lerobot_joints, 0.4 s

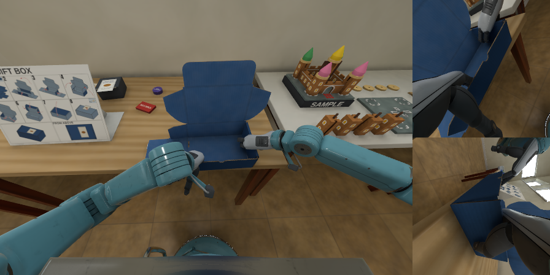R joints 50 57 -62 115 59 -34 -48, 511 -167 829, 62 2 -79, 1 100 3, 5, tips 14 36 123, 20 56 124, 4 57 126. L joints 42 16 -59 132 16 -115 50, 359 42 847, -14 10 -98, -94 30 17, 96, tips 15 10 123, 21 -104 125, 4 -104 125. Torso joints 252. Base. Head 0 52. Camera 166 0 1299, 62 0 -78, 0 -100 0
{"right_j1.pos": 50.4, "right_j2.pos": 57.2, "right_j3.pos": -61.8, "right_j4.pos": 115.4, "right_j5.pos": 58.8, "right_j6.pos": -34.2, "right_j7.pos": -48.0, "right_grip.pos": 5, "right_thumb_x.pos": 13.6, "right_thumb_y.pos": 36.5, "right_thumb_z.pos": 123.2, "right_index_x.pos": 20.3, "right_index_y.pos": 55.9, "right_index_z.pos": 123.9, "right_middle_x.pos": 4.2, "right_middle_y.pos": 57.0, "right_middle_z.pos": 125.8, "left_j1.pos": 41.6, "left_j2.pos": 15.7, "left_j3.pos": -58.8, "left_j4.pos": 132.3, "left_j5.pos": 16.4, "left_j6.pos": -115.2, "left_j7.pos": 49.9, "left_grip.pos": 100, "left_thumb_x.pos": 15.0, "left_thumb_y.pos": 10.5, "left_thumb_z.pos": 123.5, "left_index_x.pos": 21.1, "left_index_y.pos": -104.0, "left_index_z.pos": 124.6, "left_middle_x.pos": 3.8, "left_middle_y.pos": -104.2, "left_middle_z.pos": 125.0, "t1.pos": 251.8, "forward.pos": 0.0, "left.pos": 0.0, "turn_left.pos": 0.0, "pan.pos": 0.1, "tilt.pos": 51.6}

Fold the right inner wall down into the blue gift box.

{"right_j1.pos": 47.7, "right_j2.pos": 59.4, "right_j3.pos": -61.2, "right_j4.pos": 119.1, "right_j5.pos": 55.4, "right_j6.pos": -33.6, "right_j7.pos": -45.0, "right_grip.pos": 0, "right_thumb_x.pos": 15.9, "right_thumb_y.pos": 47.7, "right_thumb_z.pos": 119.6, "right_index_x.pos": 20.2, "right_index_y.pos": 51.7, "right_index_z.pos": 122.4, "right_middle_x.pos": 4.3, "right_middle_y.pos": 50.9, "right_middle_z.pos": 123.2, "left_j1.pos": 48.2, "left_j2.pos": 18.8, "left_j3.pos": -67.5, "left_j4.pos": 135.5, "left_j5.pos": 22.1, "left_j6.pos": -115.2, "left_j7.pos": 61.4, "left_grip.pos": 99, "left_thumb_x.pos": 15.5, "left_thumb_y.pos": 9.7, "left_thumb_z.pos": 124.0, "left_index_x.pos": 21.1, "left_index_y.pos": -104.0, "left_index_z.pos": 124.5, "left_middle_x.pos": 3.8, "left_middle_y.pos": -104.0, "left_middle_z.pos": 125.3, "t1.pos": 252.5, "forward.pos": -0.1, "left.pos": 0.1, "turn_left.pos": 0.0, "pan.pos": 0.1, "tilt.pos": 51.6}
